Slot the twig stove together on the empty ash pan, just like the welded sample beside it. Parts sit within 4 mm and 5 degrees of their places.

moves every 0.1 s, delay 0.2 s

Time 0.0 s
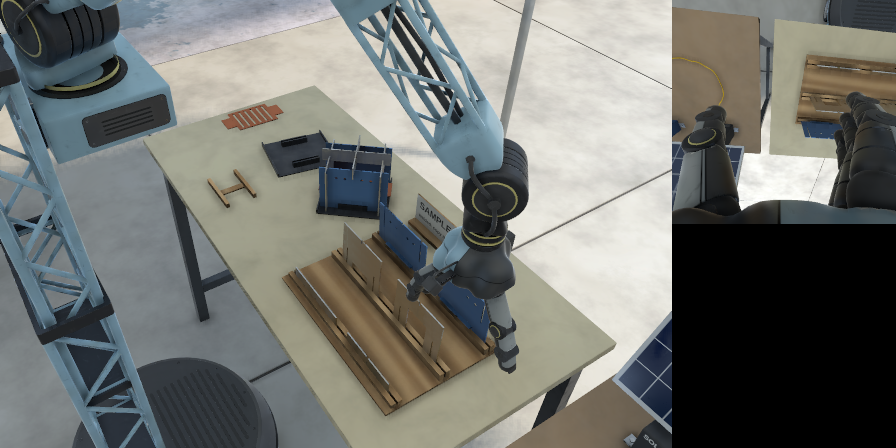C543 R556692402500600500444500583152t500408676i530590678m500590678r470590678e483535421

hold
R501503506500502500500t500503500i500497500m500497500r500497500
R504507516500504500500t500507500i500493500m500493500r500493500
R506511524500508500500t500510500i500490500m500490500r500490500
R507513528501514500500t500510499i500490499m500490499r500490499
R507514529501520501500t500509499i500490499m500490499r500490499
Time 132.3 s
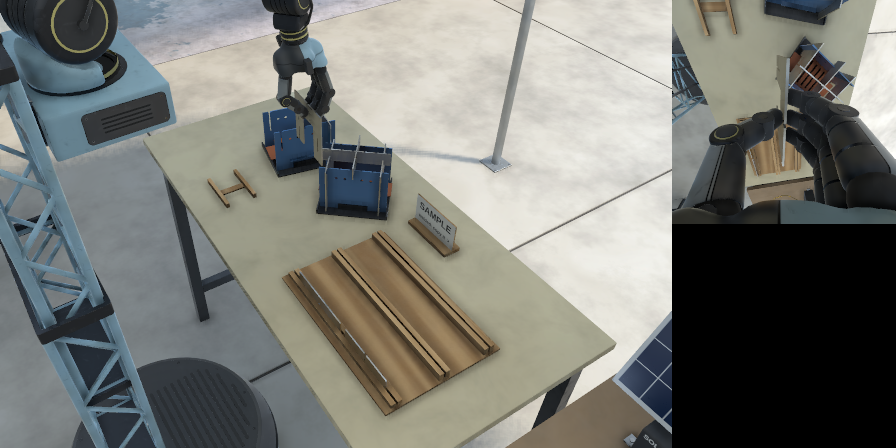C543 R490695558512599503589488543000t500488674i530508678m500508677r470509677e459513544

R525511446499498499500
R524514447499498499500e530514475
R523519449500498500500e533519477
R523523451500498500500e534524480
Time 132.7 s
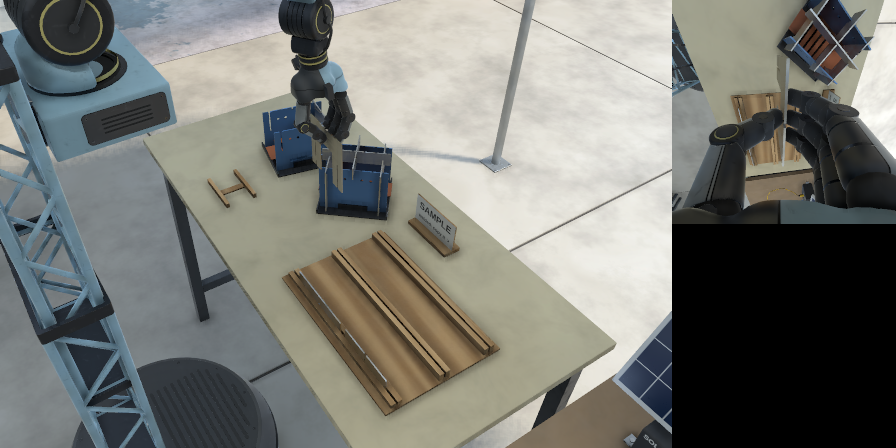C543 R500698535513599503588488546000t500488674i530508678m500508677r470509677e472515531

R521529453499498499500e534530484
R520534456499498499500e535536487
R518538459499498499500e535541490
R517540462e533544493
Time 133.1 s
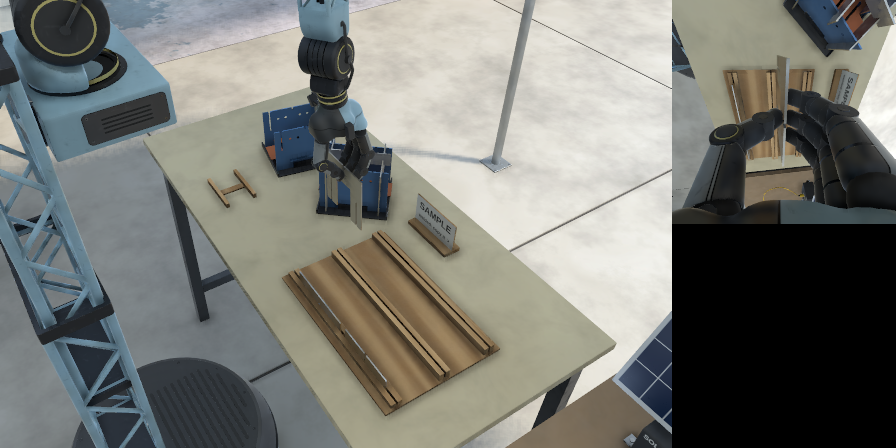C543 R510708514513599503586488549000t500488674i530508678m500508677r470509677e487525522

R514541470e528546498
R509539480500499499500e523544502
R504532490e516536507
R501523496e509527510
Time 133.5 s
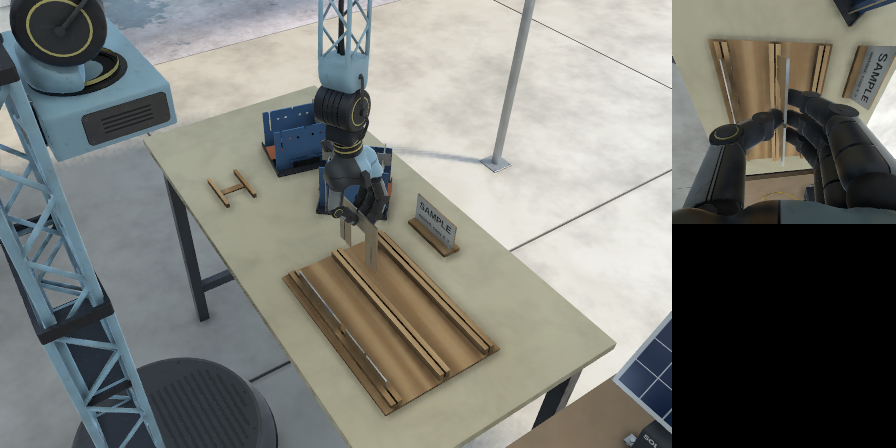C543 R517725498513599502585488551000t500488674i530508678m500508677r470509677e501543517

R500511500e503514509
Re500505505
hold
hold
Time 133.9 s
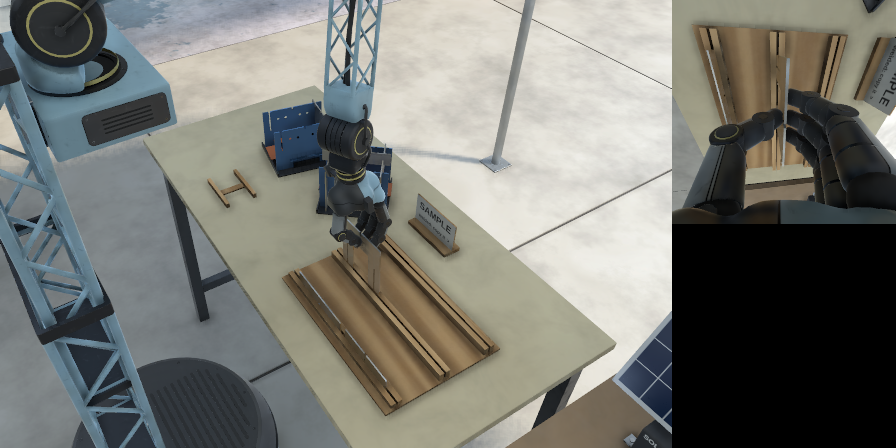C543 R519736495513599503585487552000t500488674i530508678m500508677r470509677e507555519

R499500500
R499502500
R499502500
R500501500
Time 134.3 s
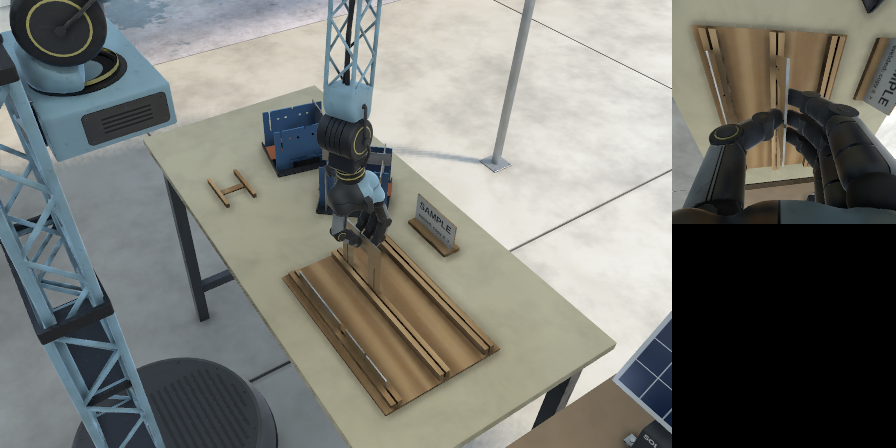C543 R519736495514599503585487552000t500488674i530508678m500508677r470509677e507555520

R500501500
R500501500
R499501500
hold
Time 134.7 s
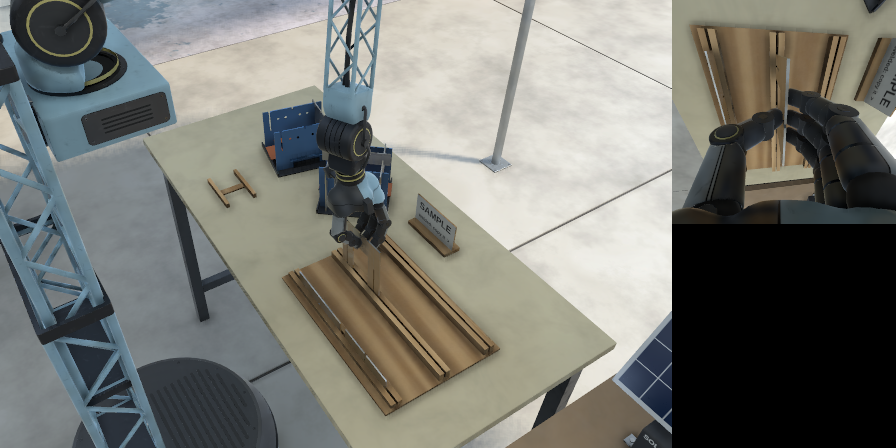C543 R519737495514599503585487552000t500488674i530507678m500508677r470509677e507556520

hold
R500500500
hold
R500498500499500500500
R500497500
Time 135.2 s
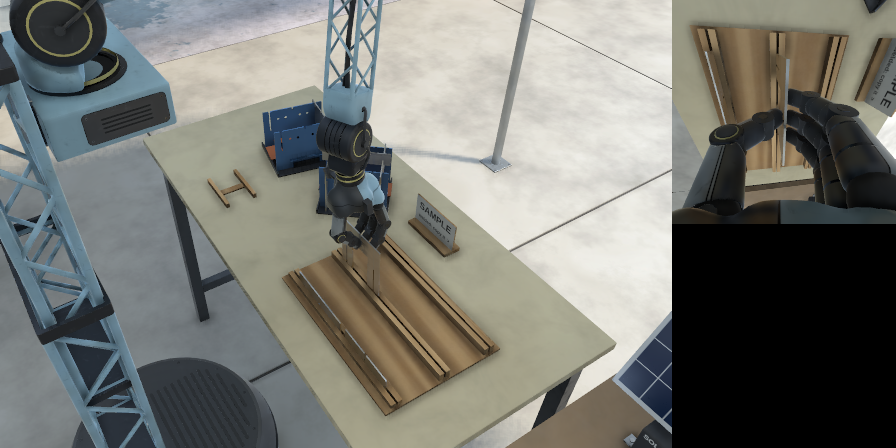C543 R518738495514599503585487552000t500488674i530507677m500508677r470509677e507556519

R501496500499500499500
R501497500499500499500
R500499501
R500501500
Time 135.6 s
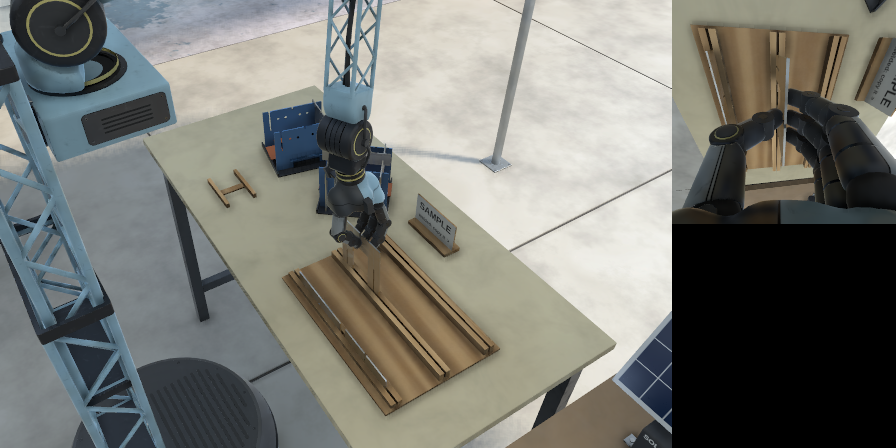C543 R519737495514599502585487552000t500488674i530507678m500508677r470509677e507556520

R500502500
hold
R499500500
hold
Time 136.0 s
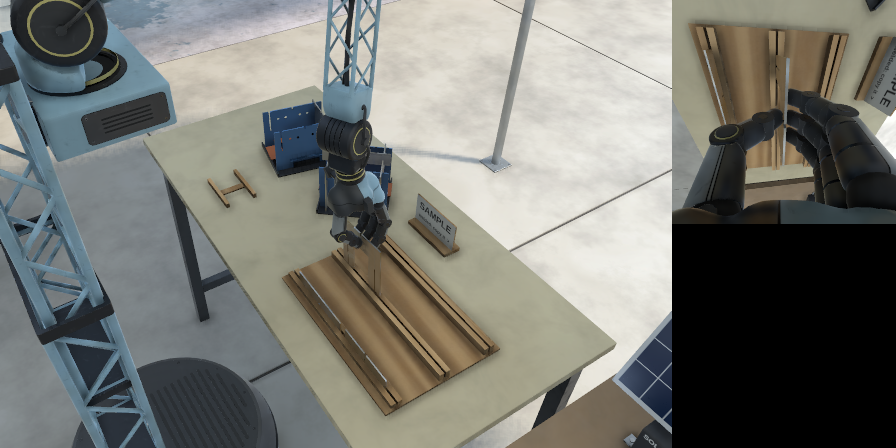C543 R519737495514599502585487552000t500488674i530507678m500508677r470509677e506557522

hold
hold
hold
hold
R499500500
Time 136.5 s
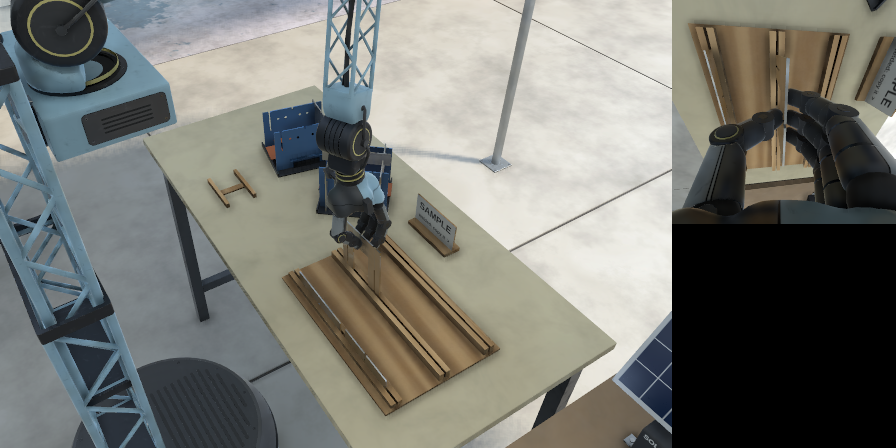C543 R519738495514599502585487552000t500488674i530507678m500508677r470509677e506557522

hold
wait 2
R500499500
R500501501
R500502501
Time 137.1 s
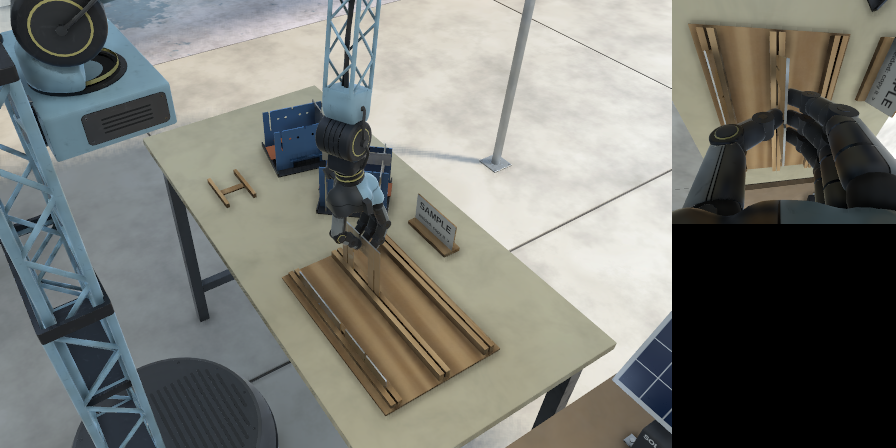C543 R518738495514599502585487552000t500488674i530507678m500508677r470509677e506557522

R499502500
R500502500
R500502500
R501503499501500500500
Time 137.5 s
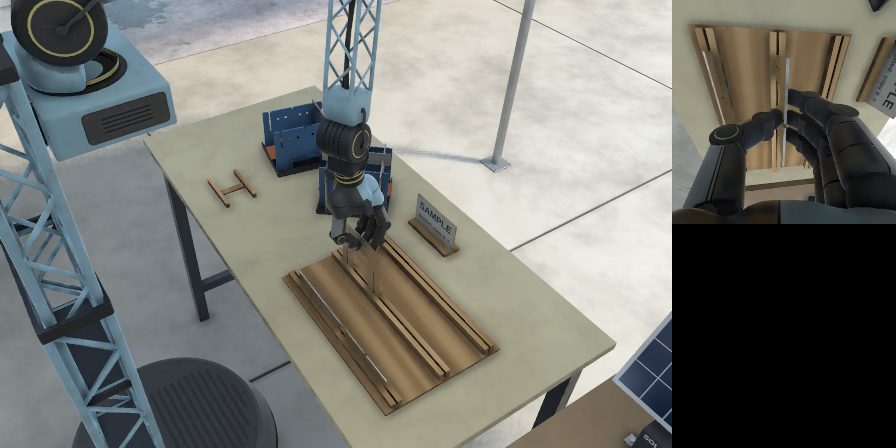C543 R518739496514599501585487552000t500488674i530507678m500508677r470509677e507558523

R501503498501500501500
R501504497502500501500
R502504497503500501500
R502503497503500502500
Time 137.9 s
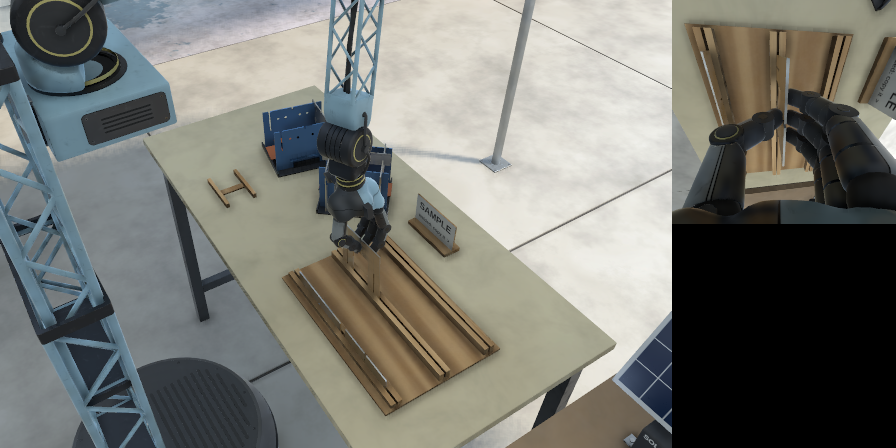C543 R519741495513599503585487552000t500488674i530507678m500508677r470509677e508560521

R501502497502500502500
R501502497502501501500
hold
hold
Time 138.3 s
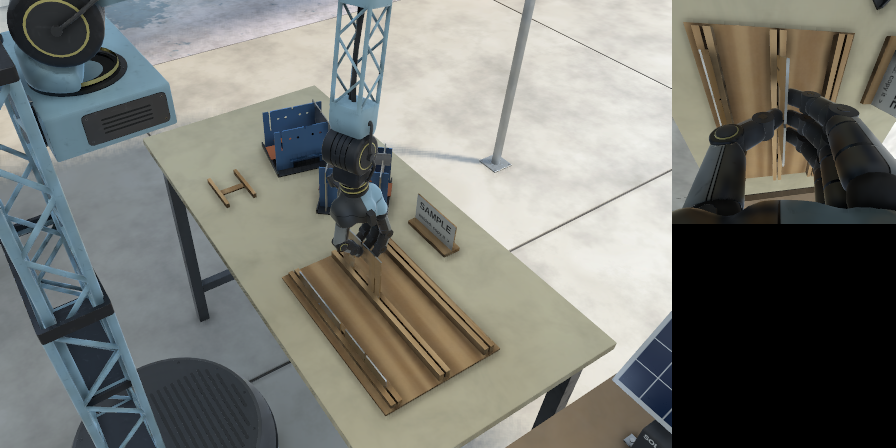C543 R519743494511599506585487551000t500488674i530508678m500508677r470509677e511560513

hold
R500498500t500517492i500490496m500489495r500490496
Rt500507497i500496498m500496498r500496498
Rt500499500i500501500m500501500r500501500
hold
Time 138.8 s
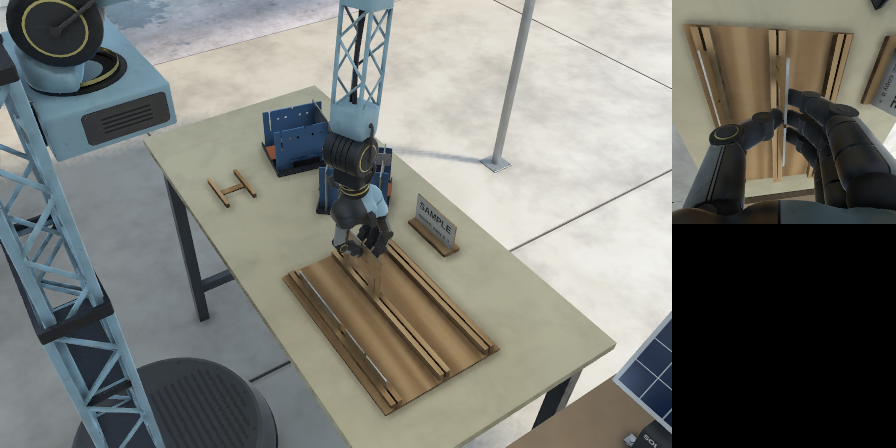C543 R520743494511599507585487550000t500488674i530508678m500508677r470509677e511561510

Rr500501500
R499497500t500500499i500501500m500501500
R499489500t500498500i500503500m500503500r500502500e496489499
R500479501t500493500i500508500m500509500r500507500e492479496
R499466508t500488501i500512500m500511500r500511500e486465495
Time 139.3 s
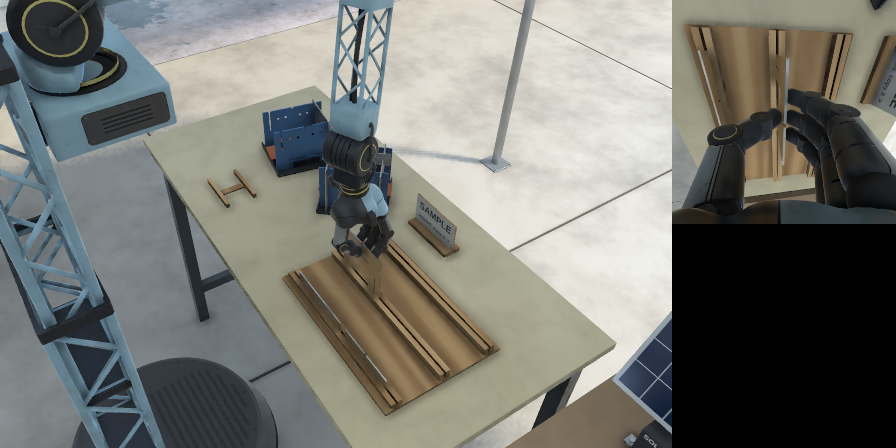C543 R520742494511599507585487550001t500486675i530510678m500510678r470511678e511560510

R496459517t500490501i500511500m500510500e480457497
R493463535500500501500t500495500e477461512
R490474552500501501500t500499500i500503500e476472528
R489483561499502501500r500502500
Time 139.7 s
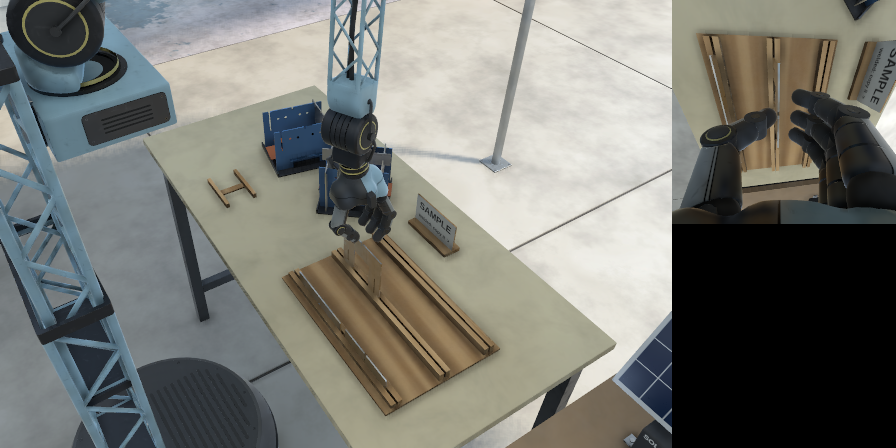C543 R519729497512599507585487550021t500476676i530520678m500520678r470520678e505547509

R488488563499502501500
R488491562499502501500
R488493562500502501500
R488495563500502501500
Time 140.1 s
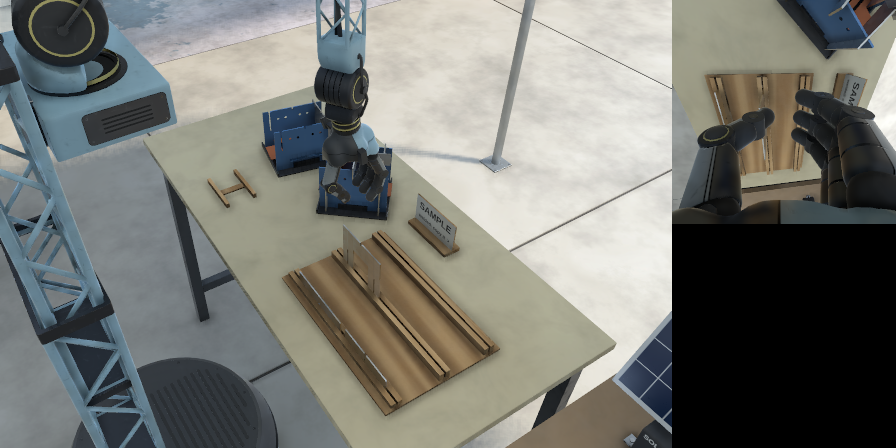C543 R514721521511599506587488549025t500475675i530523678m500523678r470523678e495537524

R488497563500502501500
R489498562500503501500
R488499562500503501500
R488500562500502501500
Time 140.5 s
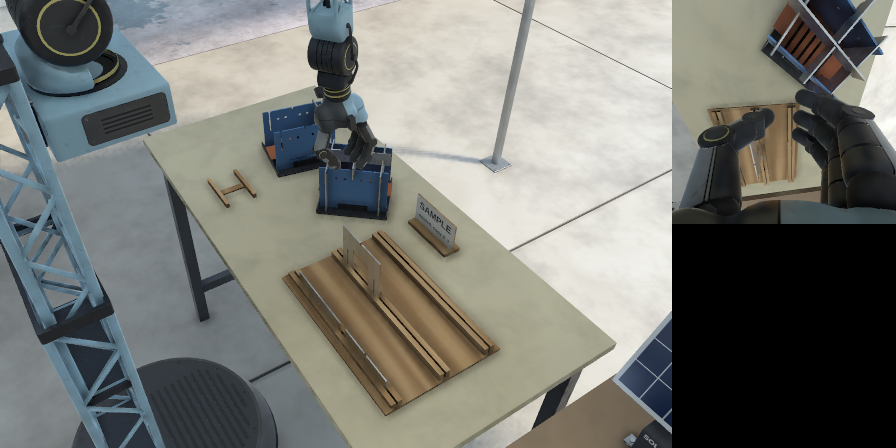C543 R509719548510599505588489546025t500475675i530523678m500523678r470523678e486535539

R488501563500502501500
R489502562500502500500
R489502563500502500500
R488504563500502501500e485514527
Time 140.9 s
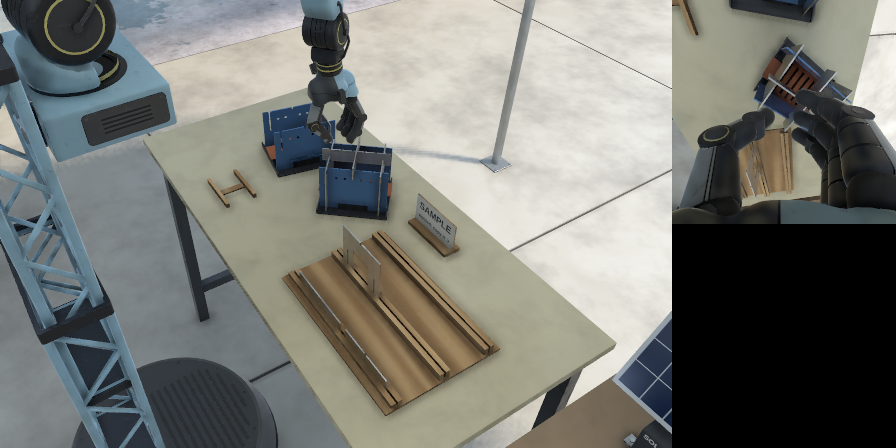C543 R504719574508600504590491542025t500475675i530523678m500523678r470523678e478538552

R488506562500502501500e487517525
R489508561500502500500e487520526
R489511560500502500500e487524527
R489515559
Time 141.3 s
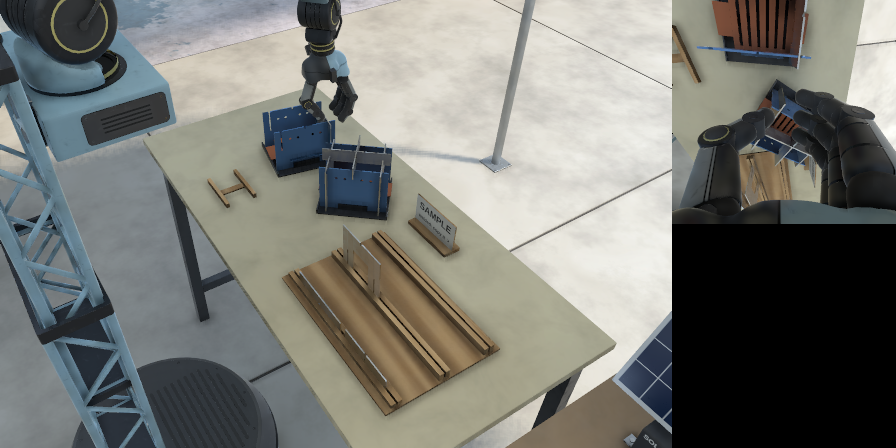C543 R499720601507600503592492539025t500475675i530523678m500523678r470523678e471544564

R490520553501501500500
R493523536
R496523518
R499515505
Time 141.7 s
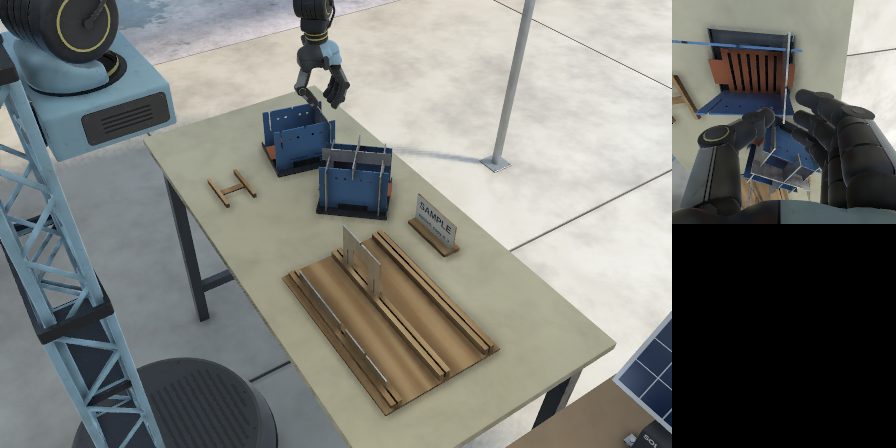C543 R495727626507600502593493537025t500475675i530523678m500523678r470523678e465556576

hold
hold
hold
hold
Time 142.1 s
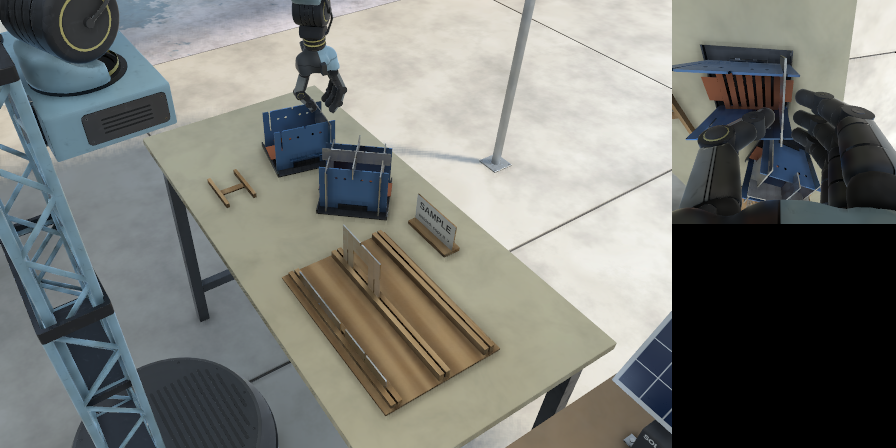C543 R493733631507600503593493537025t500475675i530523678m500523678r470523678e465563580

hold
R501500500
hold
hold
hold
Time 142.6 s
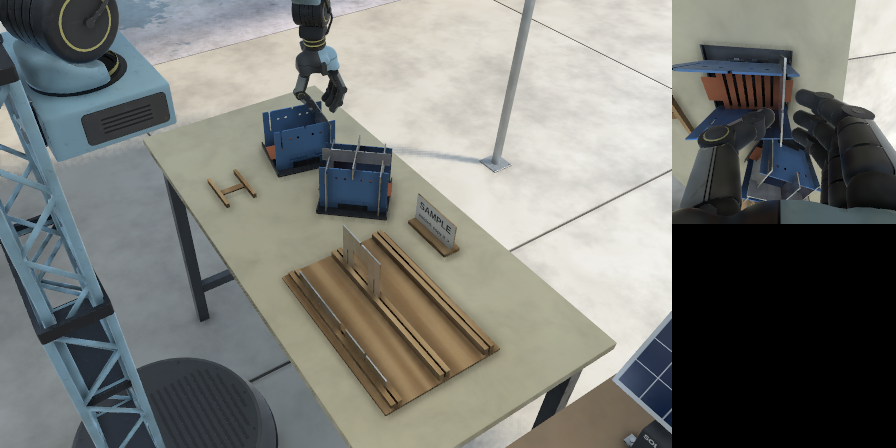C543 R494733631507600503593492537025t500475675i530523678m500523678r470523678e465563579

R501506499t500503500i500497500m500498500r500498500
R502512499499500500500t500504500i500495500m500496500r500496500
R501517499t500504500
R500517500t500504500i500495500m500496500r500496500
R500516500t500504500i500495500m500496500r500496500
